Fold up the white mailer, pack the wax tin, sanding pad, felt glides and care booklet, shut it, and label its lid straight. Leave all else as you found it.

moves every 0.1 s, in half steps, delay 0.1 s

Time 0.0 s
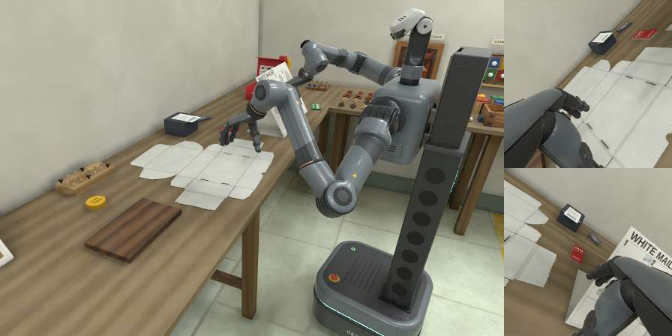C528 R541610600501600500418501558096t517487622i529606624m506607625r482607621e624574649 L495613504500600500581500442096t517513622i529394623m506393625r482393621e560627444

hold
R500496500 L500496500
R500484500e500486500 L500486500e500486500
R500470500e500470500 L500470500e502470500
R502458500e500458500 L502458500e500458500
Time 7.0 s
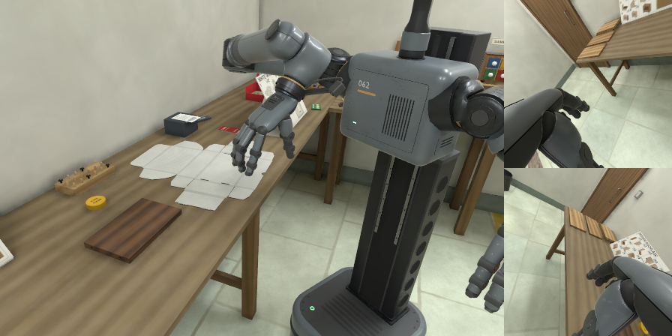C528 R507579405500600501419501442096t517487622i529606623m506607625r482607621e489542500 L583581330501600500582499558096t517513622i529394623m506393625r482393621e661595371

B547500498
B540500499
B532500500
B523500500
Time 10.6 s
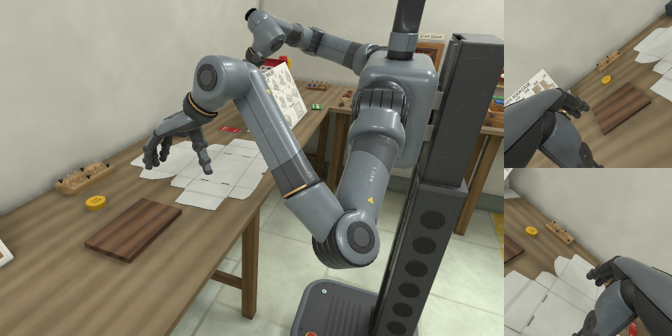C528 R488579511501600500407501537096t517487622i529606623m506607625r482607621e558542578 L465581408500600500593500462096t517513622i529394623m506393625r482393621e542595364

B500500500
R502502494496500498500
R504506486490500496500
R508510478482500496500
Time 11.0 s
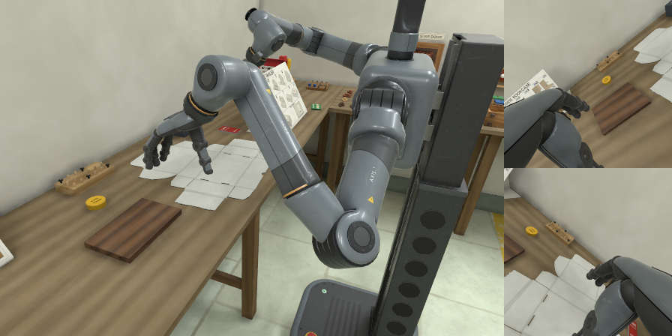C528 R488579511501600499407502538096t517487622i529606623m506607625r482607621e558542578 L465581408500600500593500462096t517513622i529394623m506393625r482393621e542595364

R512510470474502494500e504508504
R518512462468504490500e506508506
R521508452460504486500e504520506
R523504444452506483500e506530508
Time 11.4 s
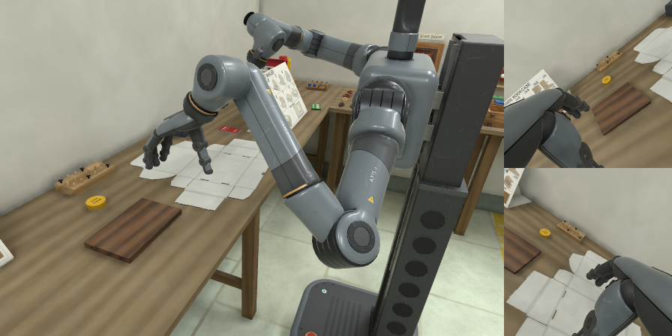C528 R491581504507598481408513538096t517487622i529606623m506607625r482607621e558545579 L465581408500600500593500462096t517513622i529394623m506393625r482393621e542595364

R525498440444510479500e508530508
R527486436438514475500e510528508
R527472434432518471500e512532510
R523458438426522467500e514540510
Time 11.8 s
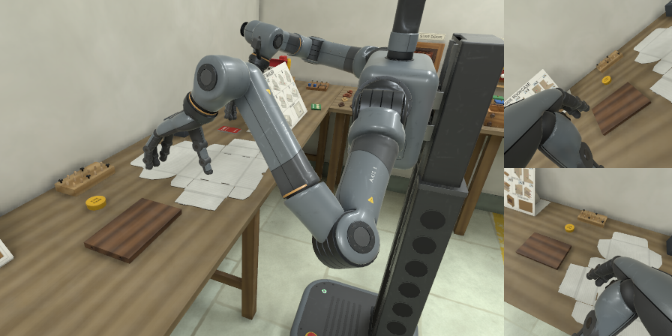C528 R496580491517584449414538534096t517487622i529606623m506607625r482607621e560551580 L465581408500600500593500462096t517513622i529394623m506393625r482393621e542595364

R515442444420526461500e516540510
R505426458417532453500e516542508
R490414476413534447500e520546508
R476406496411538441500e524550508
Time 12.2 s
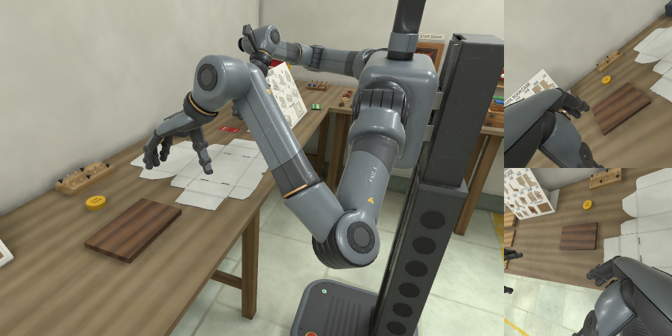C528 R501566476519529406439578512096t517487622i529606623m506607625r482607621e562559582 L465581408500600500593500462096t517513622i529394623m506393625r482393621e542595364

R458404521407540433500e524546506
R439410551405542427500e528550506
R421424581405542421500e530552504
R411446605403540417500e532548504
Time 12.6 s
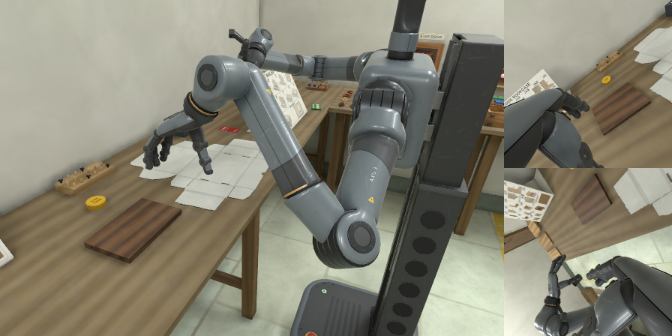C528 R491543480486461409481591464096t517487622i529606623m506607625r482607621e568569584 L465581408500600500593500462096t517513622i529394623m506393625r482393621e542595364

R407472619405538415500e532546502
R408502623409534417500e530542500
R415528617413530421500e526534500
R423552605421526423500e520526500
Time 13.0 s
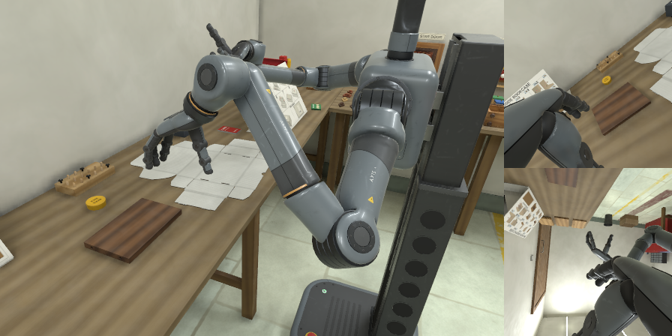C528 R469535506431440458511548413096t517487622i529606623m506607625r482607621e574578585 L465581408500600500593500462096t517513622i529394623m506393625r482393621e542595364

R433568593427524425500e514520498
R441578589433524427500e516514500
R451584589437526427500e514508502
R461590596441528427500e516502506
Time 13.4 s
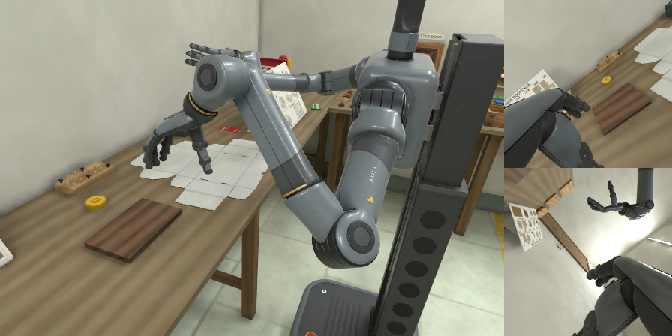C528 R453547526404472495507495400096t517487622i529606623m506607625r482607621e578581585 L465581408500600500593500462096t517513622i529394623m506393625r482393621e542595364

R473592600445530427500
R489590598449532427500e512492508
R505588590453530429500e512492508
R523582570457526431500e512492508
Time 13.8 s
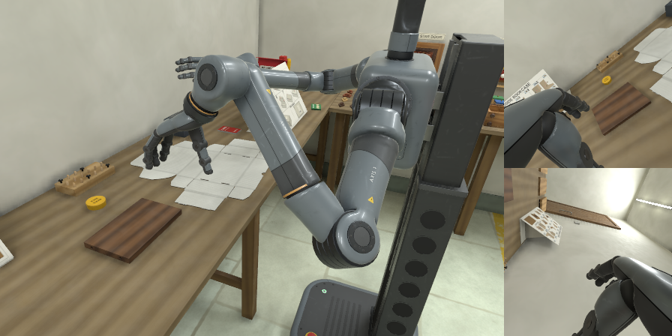C528 R446572550409537517467457416096t517487622i529606623m506607625r482607621e581580587 L465581408500600500593500462096t517513622i529394623m506393625r482393621e542595364

R537576552459520433500e510490508
R548568539463516438500e510492506
R552558529469514444500e510490506
R554550525473512450500e510490506
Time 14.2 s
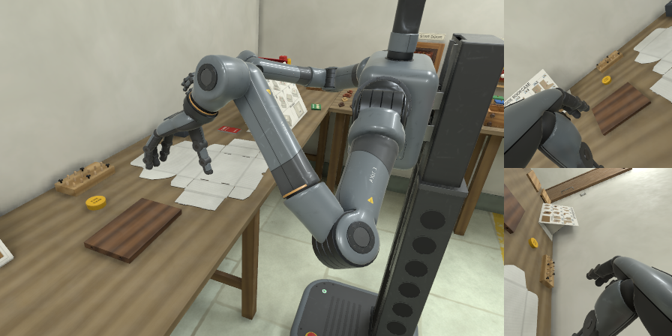C528 R454591562441580511433459437096t517487622i529606623m506607625r482607621e583579588 L465581408500600500593500462096t517513622i529394623m506393625r482393621e542595364

R552544525479510456500e510492506
R550540527484510460500e508498504
R546534527490508466500e506502502
R540528524494508472500e506504500
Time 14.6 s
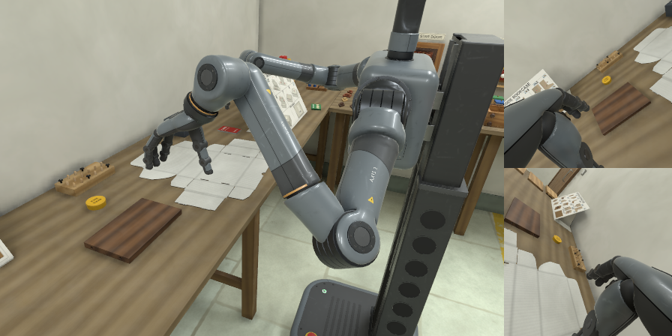C528 R466602568473596500417476449096t517487622i529606623m506607625r482607621e586577590 L465581408500600500593500462096t517513622i529394623m506393625r482393621e542595364

R534524522496506476500
R526518516496504482500
R518510512498504488500
R510506506
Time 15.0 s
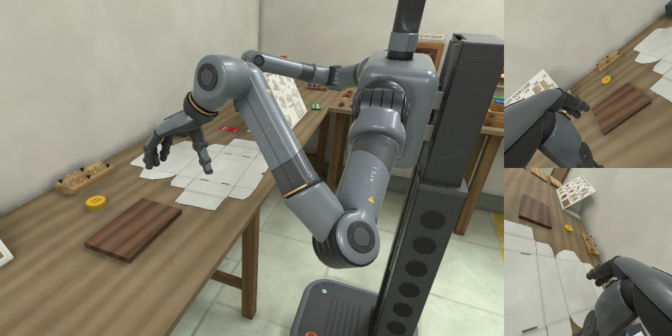C528 R474607572490599497412490454096t517487622i529606623m506607625r482607621e587578590 L465581408500600500593500462096t517513622i529394623m506393625r482393621e542595364

R504502502500500498500
hold
hold
hold
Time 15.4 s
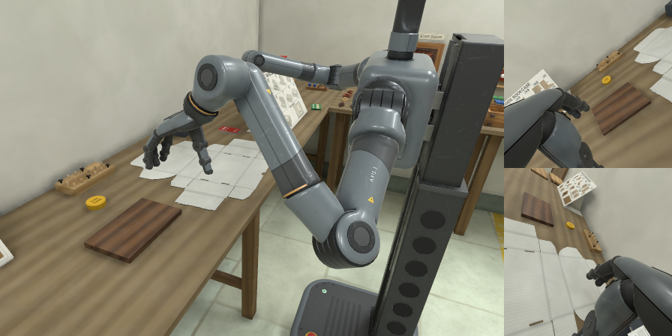C528 R476608573493600496411492455096t517487622i529606623m506607625r482607621e587577590 L465581408500600500593500462096t517513622i529394623m506393625r482393621e542595364

Lm500501500
Lm500515500r501508501
Lm500547486r503537497
Li500501500m500556466r505563472
Lm500544454r504556453
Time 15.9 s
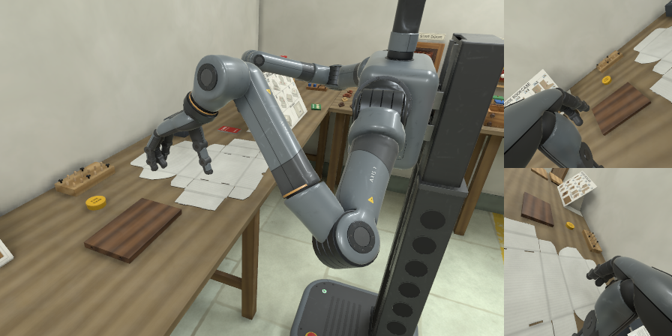C528 R476608573493600496411492455096t517487622i529606623m506607625r482607621e587577590 L465581408500600500593500462087t517513622i529394623m506425619r484416621e542595364

Lm500520464r502529451
hold
Lm500501494
Lm500500498r500500496
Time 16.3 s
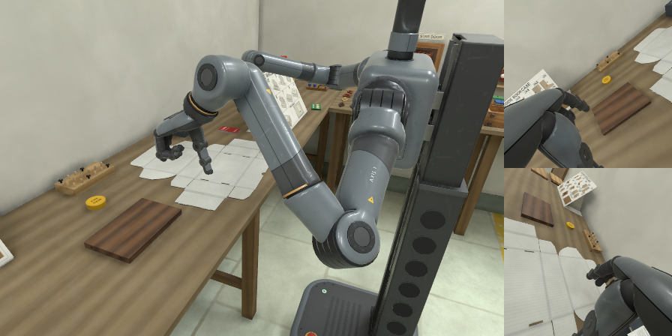C528 R476608573493600496411492455096t517487622i529606623m506607625r482607621e587577590 L465581408500600500593500462071t517513622i529395624m506456577r487460569e542595364

Rm500499500
Rm500485500r501492501
Rm500453486r503463497
Ri500499500m500444466r505438472
Rm500456454r504445451
